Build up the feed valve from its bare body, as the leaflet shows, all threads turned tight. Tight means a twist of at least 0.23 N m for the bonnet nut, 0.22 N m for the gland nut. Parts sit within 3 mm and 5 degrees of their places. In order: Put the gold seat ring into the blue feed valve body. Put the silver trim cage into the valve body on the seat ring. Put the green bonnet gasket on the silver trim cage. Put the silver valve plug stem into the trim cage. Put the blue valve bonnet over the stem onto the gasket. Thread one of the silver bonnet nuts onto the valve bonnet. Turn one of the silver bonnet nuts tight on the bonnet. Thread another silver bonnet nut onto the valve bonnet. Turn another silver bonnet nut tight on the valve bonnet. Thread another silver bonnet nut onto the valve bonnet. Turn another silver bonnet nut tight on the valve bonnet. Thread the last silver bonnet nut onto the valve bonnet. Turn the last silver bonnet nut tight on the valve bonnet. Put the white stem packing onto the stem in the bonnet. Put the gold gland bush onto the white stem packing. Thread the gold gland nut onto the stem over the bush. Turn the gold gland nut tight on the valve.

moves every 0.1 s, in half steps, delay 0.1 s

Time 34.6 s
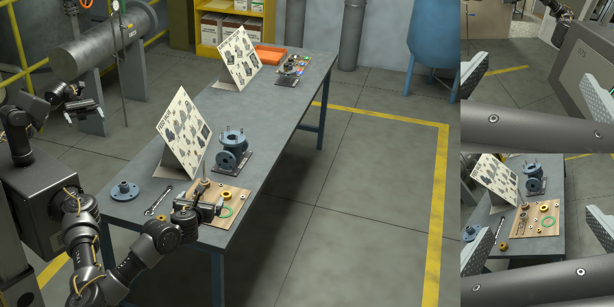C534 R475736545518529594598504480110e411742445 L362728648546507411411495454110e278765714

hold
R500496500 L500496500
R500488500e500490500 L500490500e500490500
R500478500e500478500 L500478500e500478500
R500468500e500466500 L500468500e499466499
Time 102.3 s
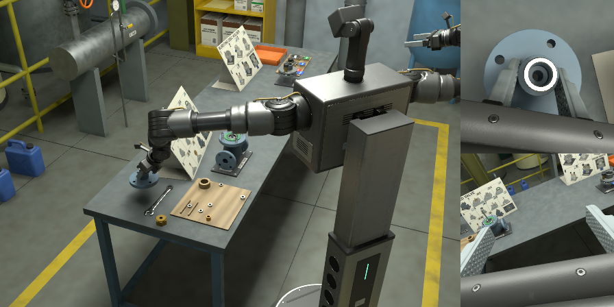C534 R683682734421529554558504582110e748688635 L406800666453582533558501581042e442702596

L600432511504508501500
L605432518504508501500
L603434522503508503500e497474516
L602436529503508503500
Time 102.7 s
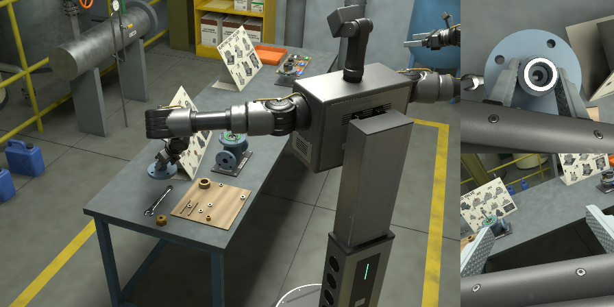C534 R682682734421529554558504582110e748688636 L426790667455582536562501578042e441697591

L601438533503508500500
L599440539503508500500
L596438545503510503500e513464591
L597440551503510503500
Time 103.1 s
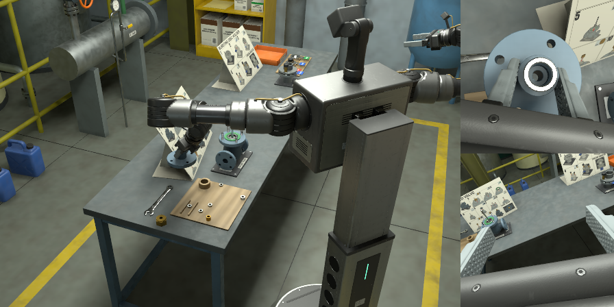C534 R682682734421529554558504582110e748688636 L446780674457582538567500575042e441692601

L597440556503508503500
L592444562503508503500
L589444568503510503500e554448620
L582448570501508501500e564438612
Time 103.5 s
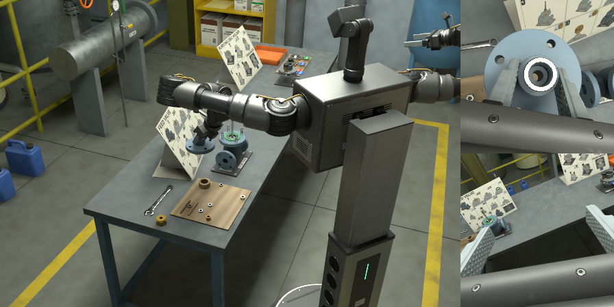C534 R683683734421529554558504582110e748688636 L465770685459582541571500570042e448685625

L581448574503508500500e576432607
L576452578503508503500e578436593
L573454581503508503500e573452578
L569460585501506501500e569466567
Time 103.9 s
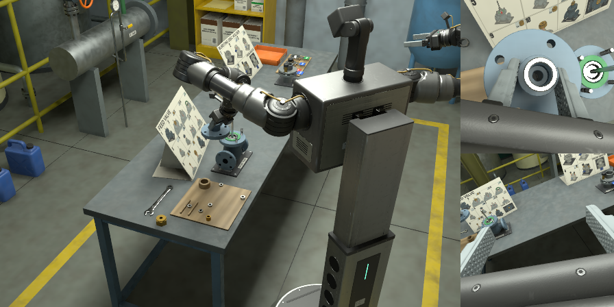C534 R683683734421529554558504582110e748688636 L481762701461581543575501566042e462673647

L564462591503506500500e563480558
L555470589503506500500e558492552
L548476585504506501500e554496545
L535486569503506503500e545504537
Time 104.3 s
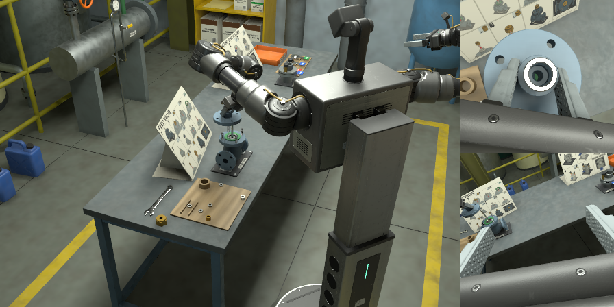C534 R683683735421529554558505582110e748688636 L494758721463581545578500563042e475669660

L524492551e533506526
L513498528e518508516
L505498510e509504508
L501496499e503502503
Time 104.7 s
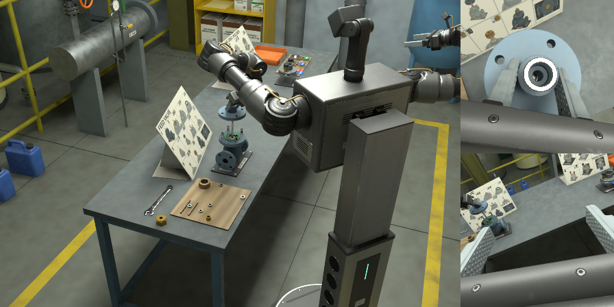C534 R683683735421529554558505582110e748688636 L498759731464581546579501562042e482671666

Le503494500
hold
hold
hold
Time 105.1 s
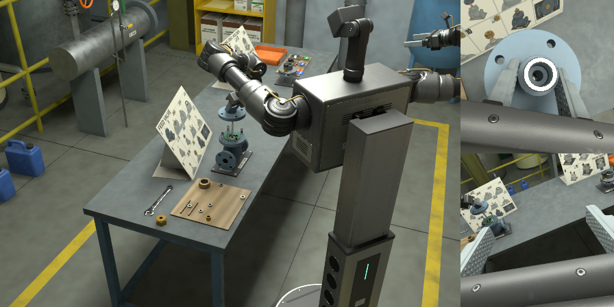C534 R683683734421529554558505582110e748688636 L498759731463581546579500562042e482672667

hold
L502488494
L504486493
hold
hold
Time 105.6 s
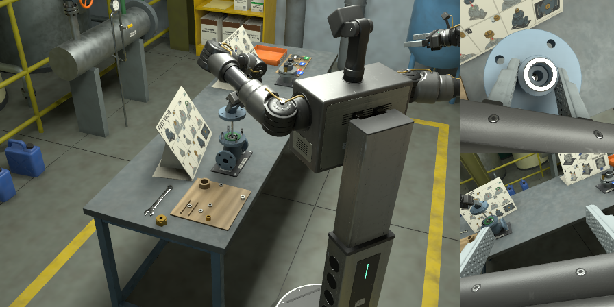C534 R683683735421529554558505582110e748688636 L498759731464581546579500561042e482671667

hold
hold
L501504496
L501518496
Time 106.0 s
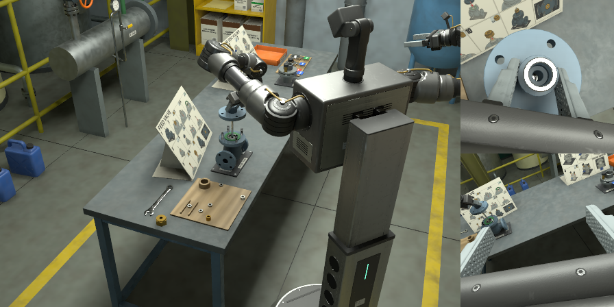C534 R683683735421529554558505582110e748688636 L498759731464581546579500562042e482671667

L502530494
L504534496
L504550496
L501558496e503540508
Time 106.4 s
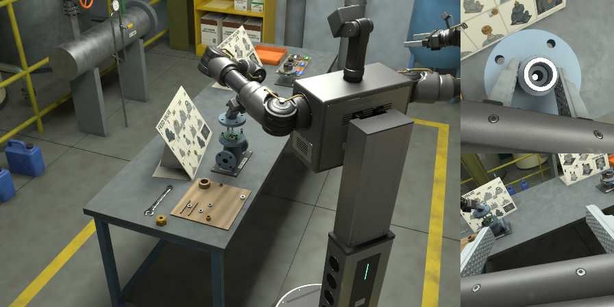C534 R683683735421529554558505582110e748688636 L498768731463581546579500562042e482677668

L502552494e503536505
L502536494e504524504
L504530496
L504528496
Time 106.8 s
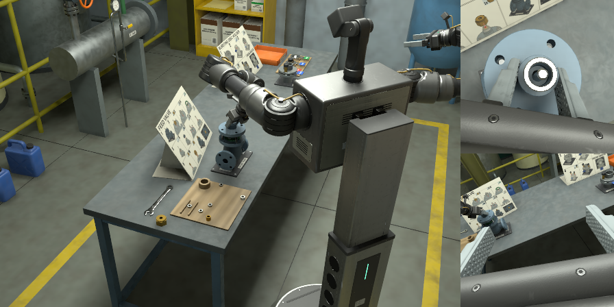C534 R682683735421529554558505582110e748688635 L498780731464581546579500561042e483686669

L504524496
L504516496
L503504497
hold
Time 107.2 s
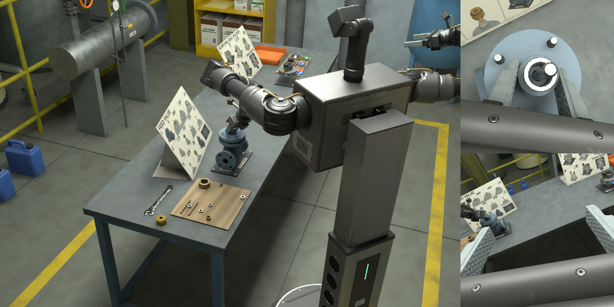C534 R683683735421529554558505582110e748688636 L498787731463581546579500562042e484691670

hold
hold
L501498499500502500510
L501498499500502500508
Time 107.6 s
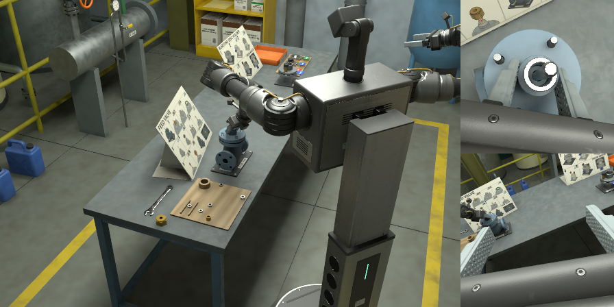C534 R683683734421529554558505582110e748688636 L498787731464581546579500561042e484692670

L501500496500500500500
hold
L500504497
hold
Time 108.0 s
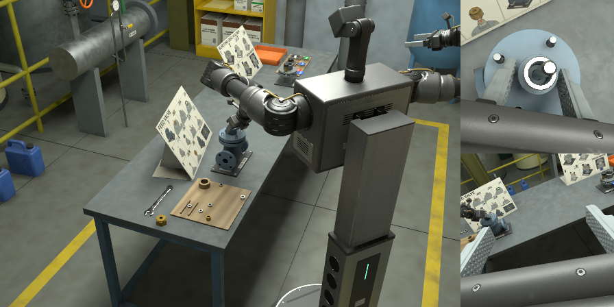C534 R683683734421529554558504582110e748688635 L498787731464581547579500561050e484692670

hold
hold
hold
hold
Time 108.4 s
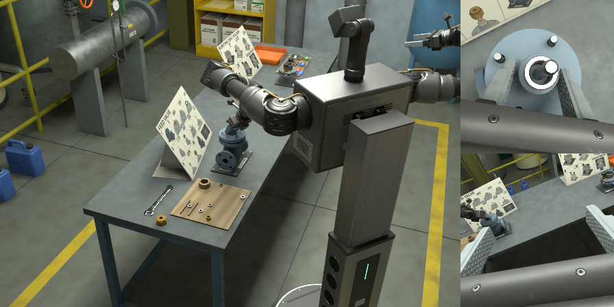C534 R683683734421529554558504582110e748688636 L498787731464581547579500561050e484692670

L499502501
hold
L499502501
hold
hold
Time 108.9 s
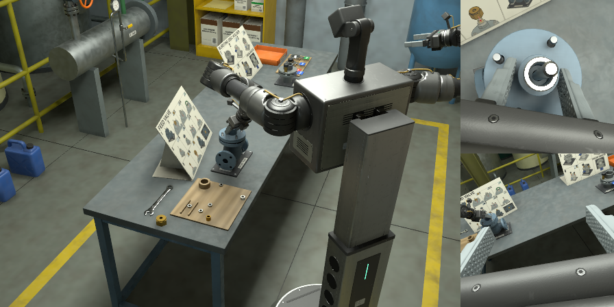C534 R683683734421529554558505582110e748688636 L498788731464581547579500561050e484692670

hold
L500472500
L500442500
L500414500
L498402496e495426490
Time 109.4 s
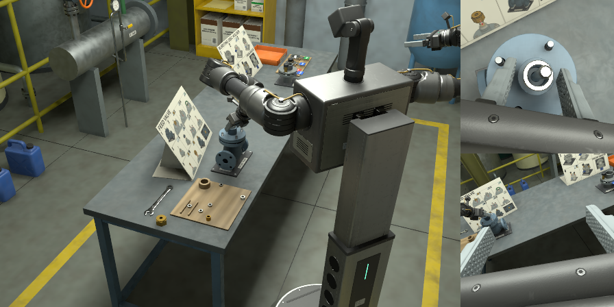C534 R683683734421529554558505582110e748688636 L498782731464581547579500561050e483688669

L496408486500494494500e489428482
L493428472498486487494
L484474446497476479500
L477514423497470473486
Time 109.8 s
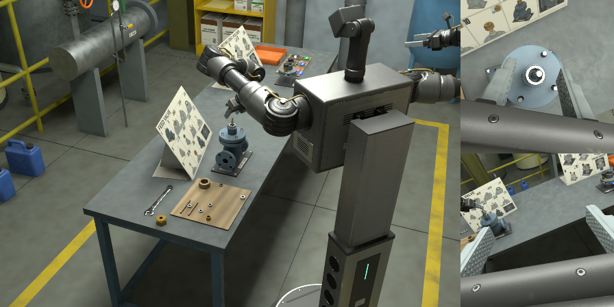C534 R683683734421529554558505582110e748689636 L498764728465582545576497564050e480674666

L473550410495462469500
L473566412492458466494
L478576416489454467500
L482580420489450467500e456550459
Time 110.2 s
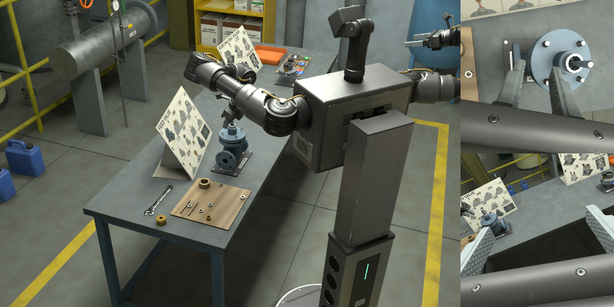C534 R683682734421529554557504582110e748689636 L493771711474590534555485582030e468679656

L484584422488446468500
L484584427485448471500
L484590430484448473500
L485592436484450475500
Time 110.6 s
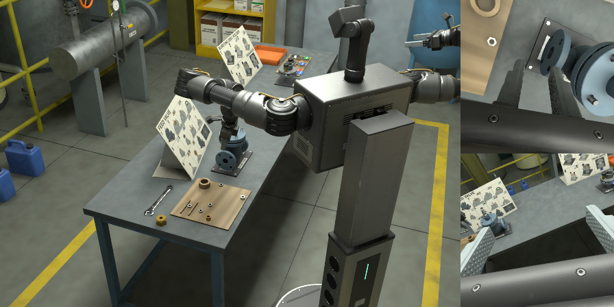C534 R683683734421529554558505582110e748689636 L489789695485597518517484597030e459691647

L485594444485454481500
L490588457486462485500
L495572469489472488500
L497554482493480493500e504532496
